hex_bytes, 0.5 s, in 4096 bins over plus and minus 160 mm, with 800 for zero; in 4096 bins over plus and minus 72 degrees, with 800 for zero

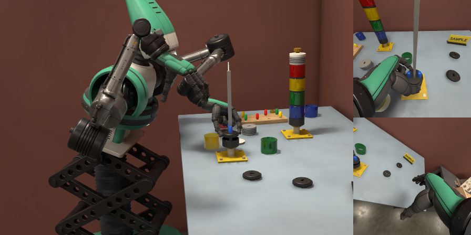R 4 300 1270, 0 100 0, 97 0 -23, 96, tips 15 -12 123, 21 106 124, 4 106 125, -13 107 122, -28 104 102. L 154 488 1533, 17 82 -54, -95 0 -31, 35, tips 16 -14 125, 15 -81 125, 6 -45 63, -10 -43 56, -22 -42 51. Base. Camera 580, -1 27 96, 100 6 0

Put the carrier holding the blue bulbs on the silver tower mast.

80080080080080080000080080080080080080080080080080080080080080080079E803878800800800CC5800800800800800800800800800800800800800800800800800800
